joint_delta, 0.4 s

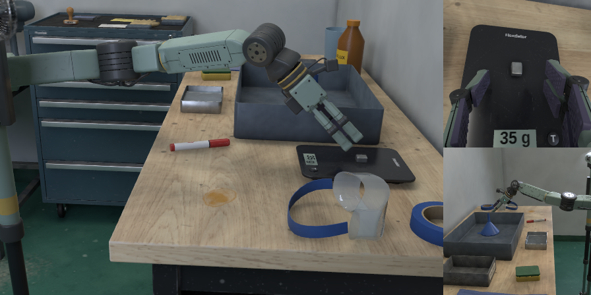R joints 74 94 75 46 115 60 -36, 127 -851 74, -11 -71 -70, -99 0 15, 69. Torso joints 619. Camera -896 -634 439, 93 3 -37, 4 -100 3

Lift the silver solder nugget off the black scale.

R571488494357486445573471
